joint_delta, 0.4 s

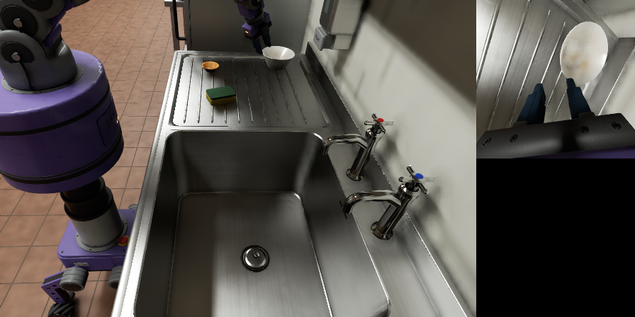R joints -6 21 -21 12 18 12 91, 650 417 1011, 37 25 -89, 72 53 45, 36. Torso joints 190. Base. Camera 460 -707 1472, 8 73 -68, 100 -6 5

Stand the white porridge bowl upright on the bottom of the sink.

R466527523477399505575500 B500500500
